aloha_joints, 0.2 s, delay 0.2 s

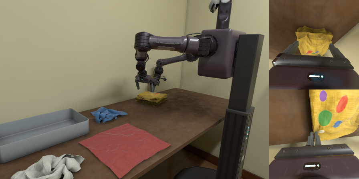R joints 75 10 -93 28 -65 16 97, 650 -100 847, 5 36 -93, -23 91 34, 4. L joints 96 45 -112 95 -51 12 67, 532 136 935, 9 -37 -93, 97 24 0, 110. Torso joints 773. Base. Camera -360 1147 1271, 68 -69 -25, -70 -71 2
[1.670, 0.778, -1.951, 1.660, -0.898, 0.203, 1.161, 1.00, 1.308, 0.169, -1.615, 0.497, -1.128, 0.288, 1.699, 0.03, 0.773, 0.000, 0.000, 0.000]

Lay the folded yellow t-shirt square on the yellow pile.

[1.670, 0.778, -1.951, 1.660, -0.898, 0.202, 1.161, 1.00, 1.309, 0.168, -1.620, 0.486, -1.129, 0.296, 1.690, 0.00, 0.773, 0.000, 0.000, 0.000]
